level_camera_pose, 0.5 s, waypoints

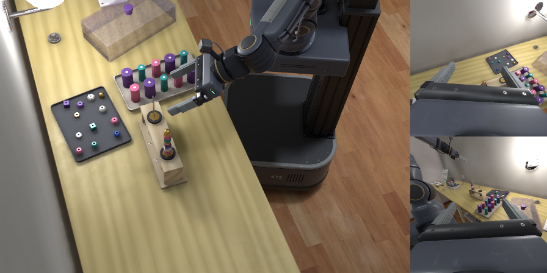R 116 1237 1526, -39 10 -92, -92 6 39, 110. L -35 1138 856, -81 58 -6, 2 13 99, 110. Base. Camera 1537, 3 84 54, 100 -3 0
R529809632461510408408506539110 L491784464419558494502513599110 B500500500

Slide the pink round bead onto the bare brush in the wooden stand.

L454809482427569502506504600110
